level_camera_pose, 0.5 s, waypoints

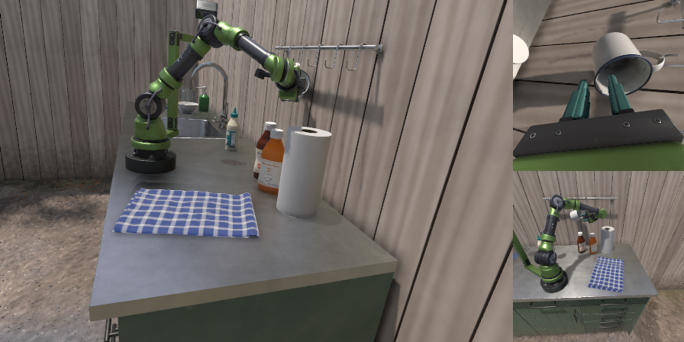R 135 77 1041, 31 31 90, 3 -95 31, 32. Camera 385, 3 32 95, 99 -11 0
R534519510531531590503405531032

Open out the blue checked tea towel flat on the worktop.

R512517491530537588503408538039
